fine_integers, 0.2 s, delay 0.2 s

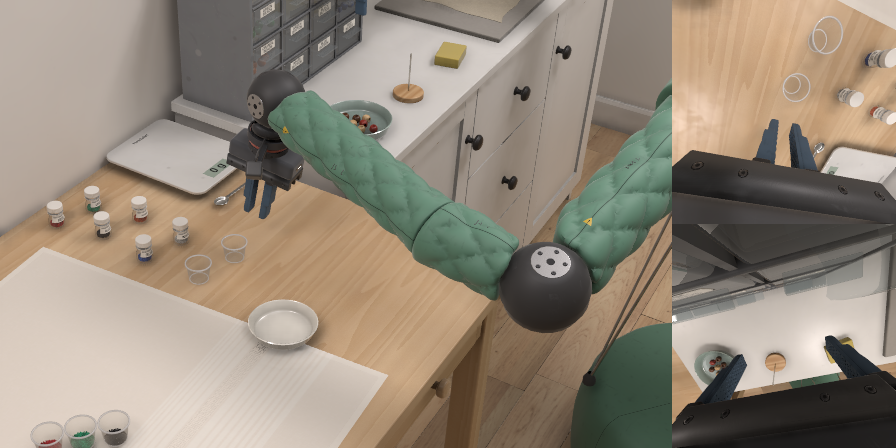R 775 131 959, 0 0 -100, 0 -100 0, 110. L 680 673 824, 16 3 -99, 98 10 17, 17. Camera -172 1881 1856, 41 -70 -58, -85 -52 3
77548,13053,95932,31395,-21,-26,11000,68033,67282,82375,20339,22475,1988,1699

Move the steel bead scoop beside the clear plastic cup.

77572,13179,95897,31391,-3,-36,11000,74456,63019,81782,21195,22476,974,1699
